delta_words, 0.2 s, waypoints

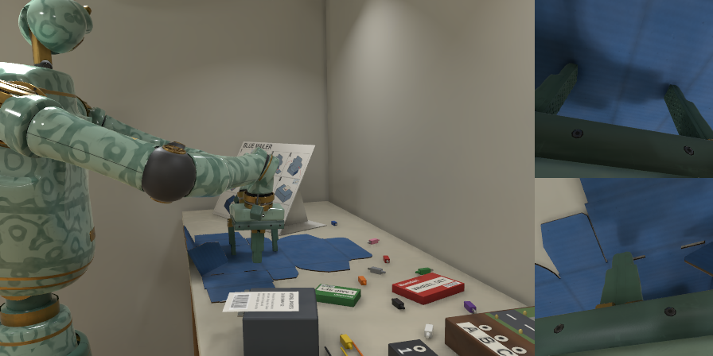R -35 322 1028, -7 99 9, -98 -5 -20, 0. L -46 348 1182, 4 98 -20, 98 0 21, 100. Base. Camera 1165, 0 14 99, 100 3 0

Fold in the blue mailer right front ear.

R right 49 up 5 near 44 tipnear 4 tipright 3 open 1 L left 2 down 7 tipaway 0 open 1 B500500500
